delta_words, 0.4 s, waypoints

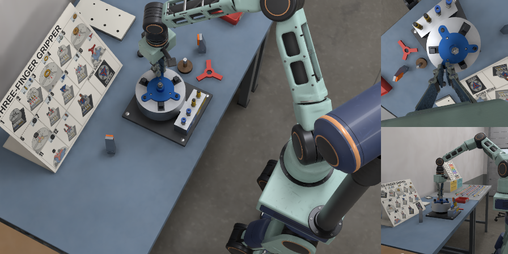R -79 1718 926, 0 100 0, -70 0 -71, 8. Base. Camera 1849, 1 92 39, 100 -1 0

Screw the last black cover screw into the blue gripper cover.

R left 1 cw 12 close 8 B500500500
